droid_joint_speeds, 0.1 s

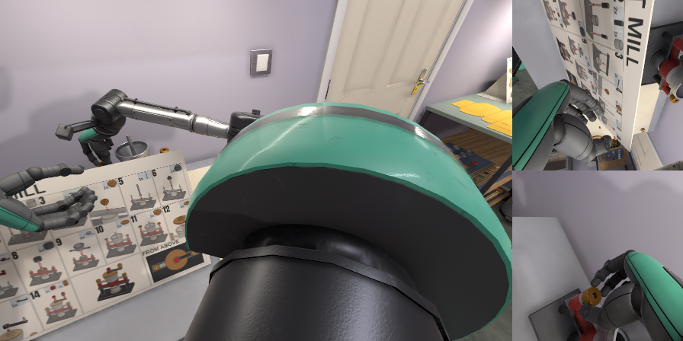R joints 52 61 -43 75 59 -57 18, 599 -466 153, 3 0 -100, 98 -17 3, 27, tips 20 24 125, 21 69 126, 0 62 125, -10 41 62, -22 41 56. L joints 82 -4 -75 66 103 -68 140, 419 -286 283, -27 -95 -17, 1 -18 98, 30, tips 15 -24 124, 21 -69 126, 4 -69 125, -12 -70 122, -28 -72 109. Torso joints 336. Base. Head -73 38. Camera 44 -83 565, 20 -76 -62, -96 -29 4

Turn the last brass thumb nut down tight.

[0.00, 0.00, 0.00, 0.00, 0.00, 0.00, 0.00, 0.70, -0.045, 0.010, 0.000, 0.034, -0.024, 0.000, 0.036, 0.020, 0.000, 0.000, 0.000, 0.000, 0.000, 0.000, 0.000, 0.00, 0.00, 0.00, 0.00, 0.00, 0.00, 0.00, 0.69, 0.000, 0.000, 0.000, 0.000, 0.000, 0.000, 0.000, 0.000, 0.000, 0.000, 0.000, 0.000, 0.000, 0.000, 0.000, 0.000, 0.000, 0.000, 0.00, 0.00, 0.00]
